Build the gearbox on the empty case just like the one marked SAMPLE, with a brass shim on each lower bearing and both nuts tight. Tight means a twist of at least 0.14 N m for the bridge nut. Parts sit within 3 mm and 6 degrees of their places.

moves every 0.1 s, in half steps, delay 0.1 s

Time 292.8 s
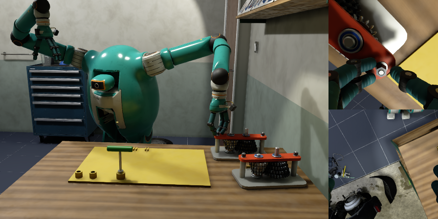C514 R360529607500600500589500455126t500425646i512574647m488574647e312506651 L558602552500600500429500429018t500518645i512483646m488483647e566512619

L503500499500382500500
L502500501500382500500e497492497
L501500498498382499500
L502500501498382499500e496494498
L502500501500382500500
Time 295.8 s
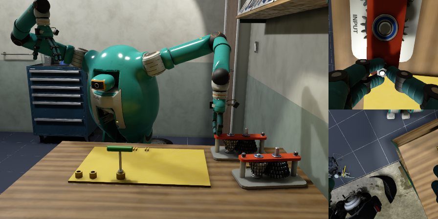C514 R360529607500600500589500455126t500425646i512574647m488574647e312506652 L559602552500600500488500401001t500512645i512493646m488495646e565510618

L497500501500618500500e504510506
L497500501500616500500
L497500501500618500500e504510506
L497500501500618500500
L499500502500618500500e501510507
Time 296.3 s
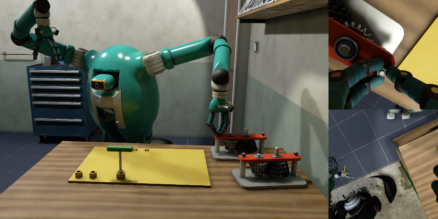C514 R360529607500600500589500455126t500425646i512574647m488574647e312506652 L558602552500600500406499466001t500512644i512493646m488494646e566512619

L499500502500618500500
L499500502500616500500e504510506
L499500502500618500500
L499500502500618500500e502510505
L499502502500618500500
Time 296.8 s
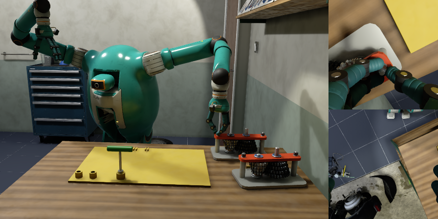C514 R360529607500600500589500455126t500425646i512574647m488574647e312506652 L559602553500600500427500568001t500512644i512493646m488494646e567514621

L499500502500606500500t500496499i500504499m500502499e502510505
L500500500500584500500t500499500i500501500m500500501
L500500500500556500500t500501500i500499500m500499500
L499502502500526500500t500503500i500498500m500497500
Lt500504500i500496500m500496500
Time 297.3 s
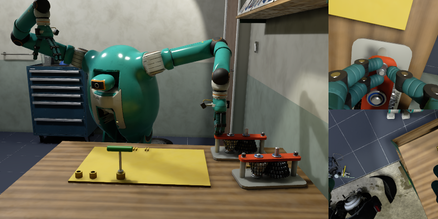C514 R360529607500600500589500455126t500425646i512574647m488574647e312506652 L559602553500600500494500600003t500513645i512491647m488494646e567516621

Lt500506500i500493499m500490500
L498500499t500503500i500492499m500488500
Li500495500m500488501
hold
L500500500500496500500m500499501
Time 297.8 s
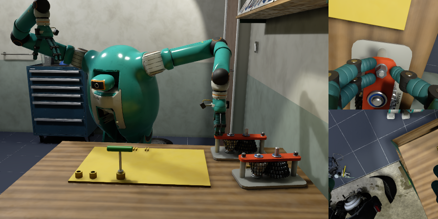C514 R360529607500600500589500455126t500425646i512574647m488574647e312506652 L558602553500600500495500600018t500518645i512483646m488482646e567516621

L500500500500476500500m500502500
L500500500500450500500e501500498
L500500500500418500500m500502500
L498498499500394500500e499496497
L498500499500384500500
